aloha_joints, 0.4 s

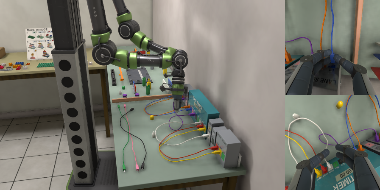R joints 1 -1 90 -26 -92 -82, 449 -245 901, 4 24 -97, 16 96 24, 15, tips 0 -16 146, 12 16 146, -12 15 146. L joints -26 14 59 -25 -87 -59, 484 50 837, 1 -20 -98, 0 98 -20, 4, tips 0 11 144, 12 -11 146, -12 -10 147. Torso joints 816. Base. Camera 306 -1333 1508, -2 90 -44, 100 2 -2
[-0.451, 0.247, 1.037, -0.444, -1.514, -1.035, 0.03, 0.000, 0.011, 0.144, 0.012, -0.011, 0.146, -0.012, -0.010, 0.147, 0.025, -0.025, 1.569, -0.449, -1.607, -1.428, 0.12, 0.000, -0.016, 0.146, 0.012, 0.016, 0.146, -0.012, 0.015, 0.146, 0.816, 0.000, 0.000, 0.000]

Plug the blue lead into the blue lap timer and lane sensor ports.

[-0.424, 0.305, 0.961, -0.451, -1.483, -1.046, 0.00, 0.000, -0.004, 0.137, 0.012, 0.003, 0.141, -0.012, 0.004, 0.140, 0.023, -0.019, 1.561, -0.450, -1.607, -1.426, 0.12, 0.000, -0.017, 0.146, 0.012, 0.016, 0.146, -0.012, 0.015, 0.146, 0.816, 0.000, 0.000, 0.000]
